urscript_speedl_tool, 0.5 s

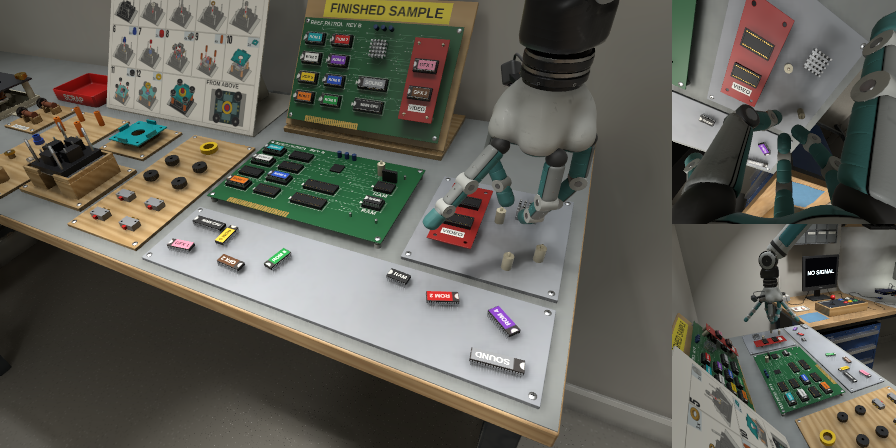R 193 326 411, 0 100 0, 61 0 -79, 19, tips 0 -18 147, 113 -37 129, 10 14 146, -10 14 146, -113 -36 130. Camera 406, -5 64 77, 100 7 0

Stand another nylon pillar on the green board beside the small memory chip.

speedl(in_tool([0.002, 0.051, 0.010, 0.00, 0.00, 0.13]), a=5)
rq_move(225)
set_thumb([0.000, 0.000, 0.000])
set_index([0.000, 0.000, 0.000])
set_middle([0.000, 0.000, 0.000])
set_ring([0.000, 0.000, 0.000])
set_little([0.000, 0.000, 0.000])
